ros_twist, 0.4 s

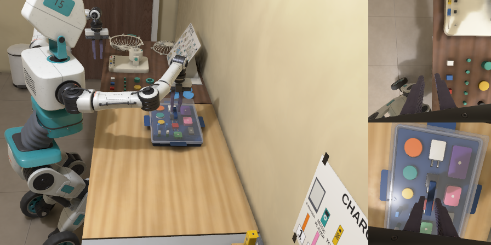R 556 -262 111, 0 0 -100, 89 -45 0, 24. L 415 373 160, 2 -1 -100, 95 -31 2, 26. Base. Camera -403 -1572 1091, 52 66 -55, 82 -56 10

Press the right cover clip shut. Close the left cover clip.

right_twist: {linear: {x: -0.087, y: -0.170, z: 0.025}, angular: {x: 0.10, y: -0.03, z: -0.02}}
right_gripper: {position: 0.024}
left_twist: {linear: {x: 0.129, y: -0.239, z: -0.020}, angular: {x: -0.19, y: -0.17, z: -0.03}}
left_gripper: {position: 0.026}
cmd_vel: {linear: {x: 0.000, y: 0.000}, angular: {z: 0.000}}
